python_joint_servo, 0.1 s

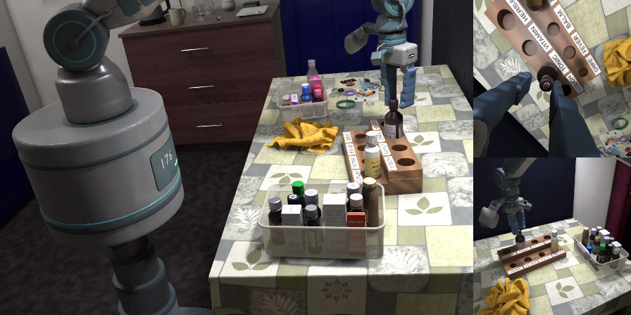R joints -21 63 64 0 53 -19, 691 253 155, 0 0 -100, -64 77 0, 36. Torso joints 266. Base. Camera 582 -922 625, -23 86 -45, 97 18 -15
arm.servo_j([-0.366, 1.103, 1.110, 0.000, 0.927, -0.330])
arm.gripper.move(0.036)
torso.move(0.266)
base.move(0.000, 0.000, 0.000)

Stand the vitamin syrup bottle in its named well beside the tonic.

arm.servo_j([-0.365, 1.049, 1.138, 0.000, 0.953, -0.332])
